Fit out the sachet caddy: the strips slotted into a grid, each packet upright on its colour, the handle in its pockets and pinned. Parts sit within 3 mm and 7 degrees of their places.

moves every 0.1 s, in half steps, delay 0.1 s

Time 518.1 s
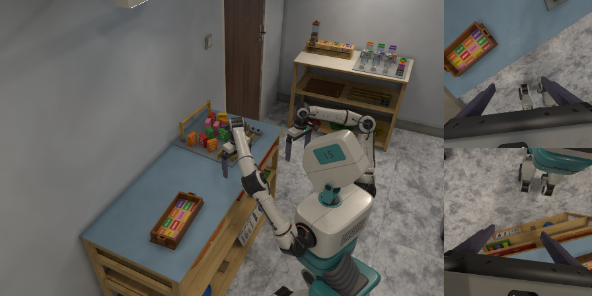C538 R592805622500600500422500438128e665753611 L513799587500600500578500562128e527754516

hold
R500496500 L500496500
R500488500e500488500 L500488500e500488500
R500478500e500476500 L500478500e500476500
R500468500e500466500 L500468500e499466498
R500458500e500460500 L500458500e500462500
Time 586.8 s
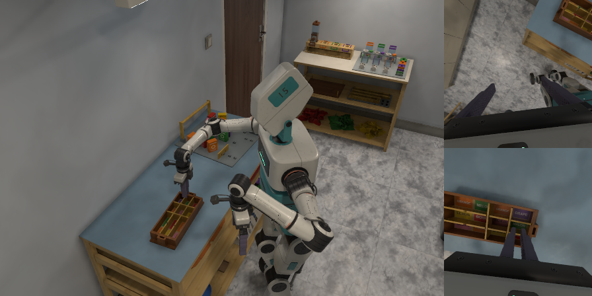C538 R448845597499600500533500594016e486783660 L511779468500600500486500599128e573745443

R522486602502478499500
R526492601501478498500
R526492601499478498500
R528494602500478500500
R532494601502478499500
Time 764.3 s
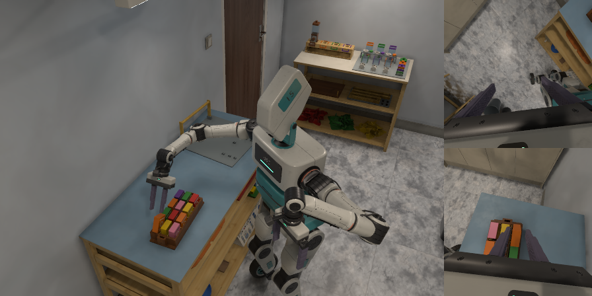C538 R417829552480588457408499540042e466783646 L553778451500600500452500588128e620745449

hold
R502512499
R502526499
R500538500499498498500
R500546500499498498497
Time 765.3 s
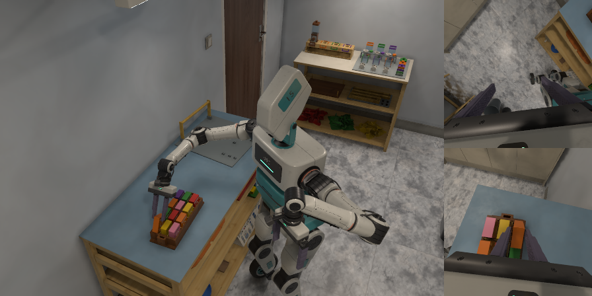C538 R417845552482588456408500539039e467790646 L553778451500600500452500588128e620745449

hold
R500500500
R502500499500500500497
hold
R500500500500500500497
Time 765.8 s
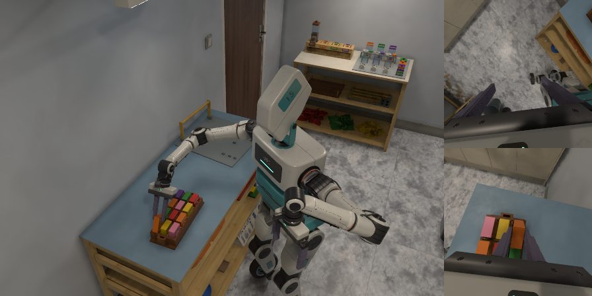C538 R417846552482588456408500539033e468790646 L553778451500600500452500588128e620745449

hold
R500500500500500500497
hold
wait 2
R500488500
R498478501504502499500
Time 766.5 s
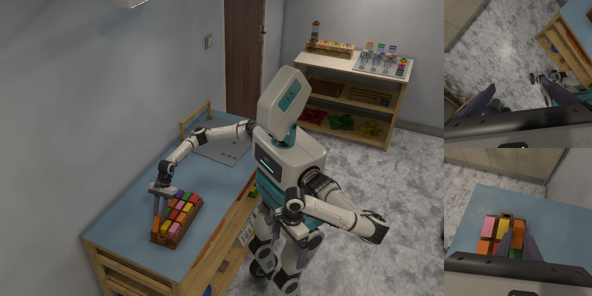C538 R417845552482588456408500539029e468790646 L553778451500600500452500588128e620745449

R498470499511502495500
R498468494519500492500
R498468492526500488500
R498472492530500487500
R498476492530500487500
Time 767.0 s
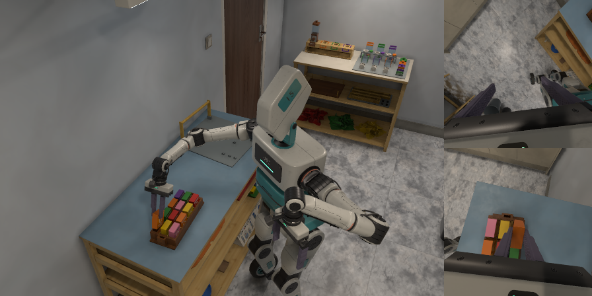C538 R417837551488595471408501540029e464784637 L553778451500600500452500588128e620745449

R498478492530500489500
R498480492528500490500
R498484494524500491500
R499488496519500492500
R499494498513500494500
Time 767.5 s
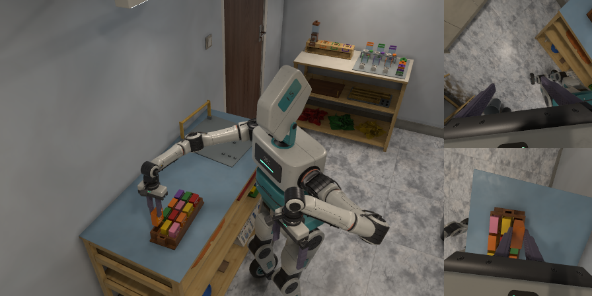C538 R416832549499600496408500540029e462774613 L553778451500600500452500588128e620745449

hold
hold
hold
hold
hold
R499510502
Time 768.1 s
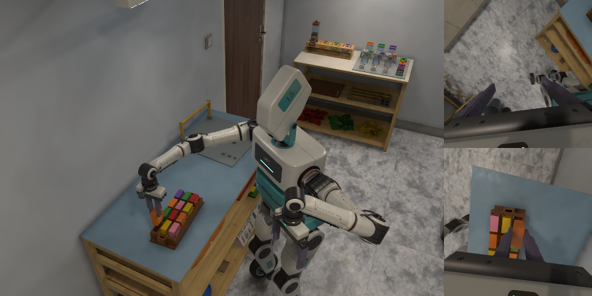C538 R416832549500600500408500540029e463772607 L553778451500600500452500588128e620745449

R499520502
R499534502
R498544501
R498552501
R500552500
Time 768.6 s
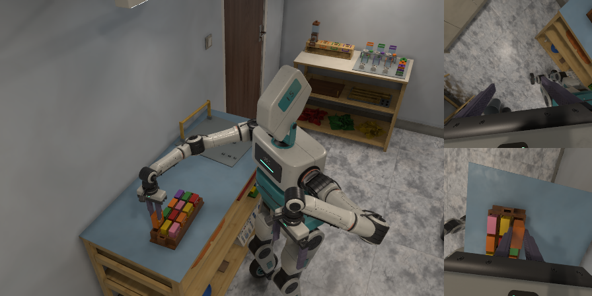C538 R416839550500600500408500540029e463775607 L553778451500600500452500588128e620745449

R502550499
R501544498
R502534499
R500524500501500502504
R500516500
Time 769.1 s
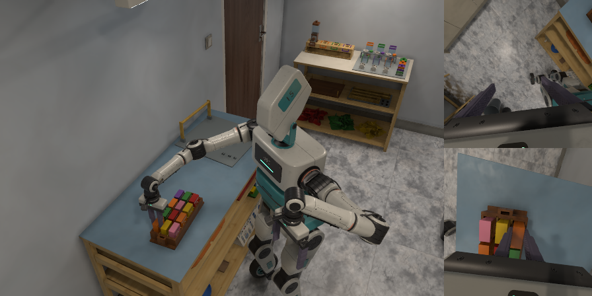C538 R416851549500600500408500540029e465781607 L553778451500600500452500588128e620745449

R499510498
hold
hold
hold
R501500502
hold
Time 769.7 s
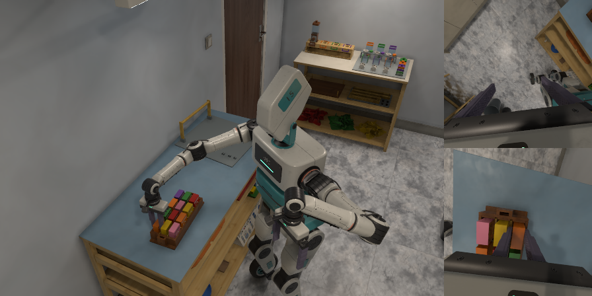C538 R416854549500600500408500540033e465782606 L553778451500600500452500588128e620745449

hold
hold
R500474500
R501450504
R509450522
R522468548
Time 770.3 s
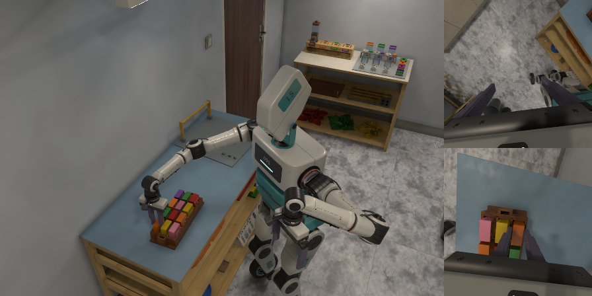C538 R416847550499600500408499540033e463779611 L553778451500600500452500588128e620745449

R531484570499500498500
R533496578
R526504561
R517508537
R509510516
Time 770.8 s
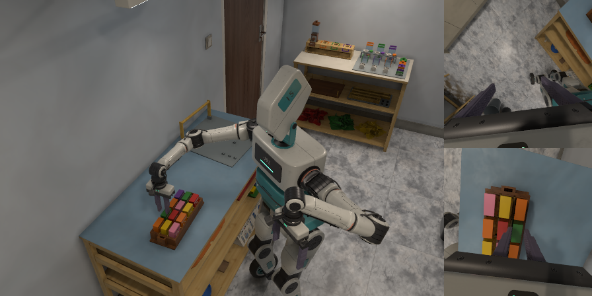C538 R423844566499600500408499540033e462781630 L553778451500600500452500588128e620745449

hold
R500502500
hold
hold
R499506498
R499514498
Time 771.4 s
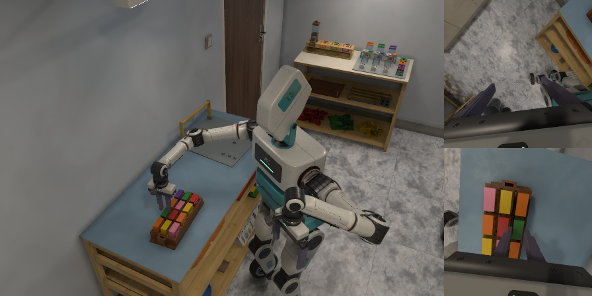C538 R424845568500600500408500540033e463782632 L553778451500600500452500588128e620745449

R500522500
R500526500
R500524500
R499520498
R500514500
